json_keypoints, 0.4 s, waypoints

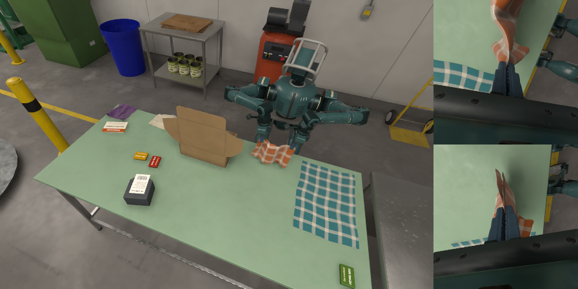R 496 -109 1002, 0 11 -99, -100 -3 0, 3. L 487 55 1002, 0 -14 -99, -100 -3 0, 2. Base. Camera 1365 -72 1857, -64 -22 -74, -35 94 2
{"right": {"points": [496.5, -122.5, 1121.2, 507.7, -108.9, 1001.9, 484.3, -109.7, 1001.9]}, "left": {"points": [486.9, 71.8, 1120.9, 476.2, 55.0, 1002.0, 498.4, 55.8, 1002.0]}, "base": [0.0, 0.0, 0.000]}

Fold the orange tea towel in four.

{"right": {"points": [492.4, -122.5, 1122.0, 505.7, -109.3, 1002.7, 479.5, -109.2, 1002.7]}, "left": {"points": [492.3, 72.1, 1120.9, 482.0, 55.8, 1002.0, 502.0, 55.6, 1002.0]}, "base": [0.0, -0.1, 0.000]}
